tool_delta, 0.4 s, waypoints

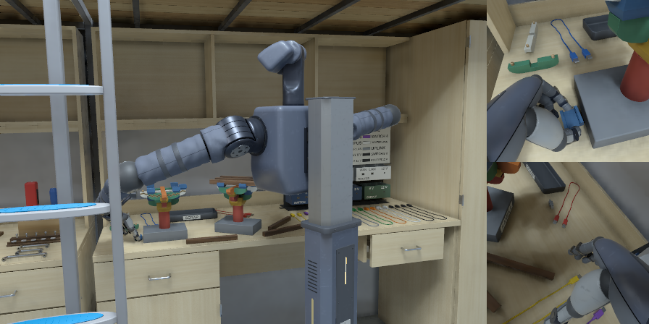R 236 321 1767, -6 96 -27, -77 12 63, 96, tips 15 -12 123, 21 106 124, 4 106 125, -13 107 122, -28 104 102. L -428 461 1520, 48 86 18, 34 0 -94, 14, tips 15 -27 124, 15 -68 125, 7 -44 71, -10 -40 63, -21 -39 57. Base. Camera 478, 0 11 99, 100 2 0

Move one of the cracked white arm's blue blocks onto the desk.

R500500500t500500500 L500501494501501499486t501492498i501507499m500500495r499499496l500499496
